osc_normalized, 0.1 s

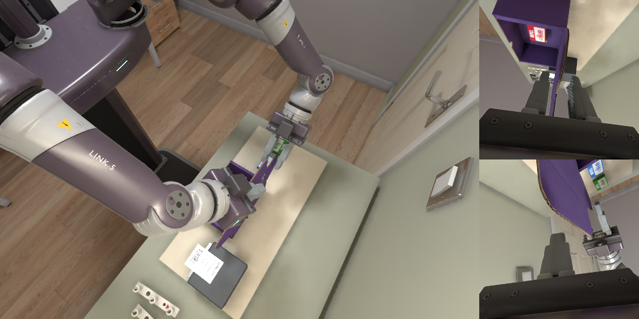R 608 -13 300, 30 63 -72, -90 43 0, 0. L 582 113 198, -1 -71 -71, 100 -2 0, 30. Base. Camera 681 -163 777, -27 36 -89, 83 55 -3

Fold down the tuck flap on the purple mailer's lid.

[0.008, 0.002, -0.028, 0.000, 0.000, 0.000, 1.00, 0.000, -0.053, -0.051, 0.000, 0.000, 0.000, 0.36, 0.000, 0.000, 0.000]
